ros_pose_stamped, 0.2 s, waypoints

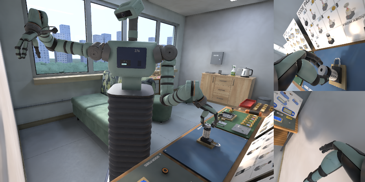R 358 -431 399, 0 0 -100, 100 0 0, 81, tips 13 -10 103, 18 89 104, 3 90 105. L 355 400 101, 0 0 -100, 3 -100 0, 32, tips 13 -17 104, 20 -61 105, 5 -62 106. Base. Camera 989 58 421, -97 -2 -25, -3 100 4
right_pose: {position: {x: 0.3584, y: -0.4314, z: 0.3989}, orientation: {x: -0.707, y: -0.707, z: -0.001, w: 0.001}}
right_gripper: {position: 0.0806}
right_thumb: {thumb_x: 0.0126, thumb_y: -0.0103, thumb_z: 0.1033}
right_index: {index_x: 0.0178, index_y: 0.0890, index_z: 0.1043}
right_middle: {middle_x: 0.0034, middle_y: 0.0896, middle_z: 0.1053}
left_pose: {position: {x: 0.3548, y: 0.4004, z: 0.1012}, orientation: {x: -1.000, y: -0.013, z: 0.001, w: 0.000}}
left_gripper: {position: 0.0320}
left_thumb: {thumb_x: 0.0125, thumb_y: -0.0169, thumb_z: 0.1043}
left_index: {index_x: 0.0197, index_y: -0.0615, index_z: 0.1050}
left_middle: {middle_x: 0.0052, middle_y: -0.0615, middle_z: 0.1056}
base: {forward: 0.0000, left: 0.0000, turn_left: 0.000}

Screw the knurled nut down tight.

right_pose: {position: {x: 0.3584, y: -0.4316, z: 0.3988}, orientation: {x: -0.707, y: -0.707, z: -0.001, w: 0.001}}
left_pose: {position: {x: 0.3547, y: 0.4001, z: 0.1012}, orientation: {x: -1.000, y: -0.011, z: 0.002, w: 0.002}}
left_gripper: {position: 0.0288}
left_thumb: {thumb_x: 0.0125, thumb_y: -0.0199, thumb_z: 0.1043}
left_index: {index_x: 0.0196, index_y: -0.0595, index_z: 0.1050}
left_middle: {middle_x: 0.0052, middle_y: -0.0575, middle_z: 0.1046}
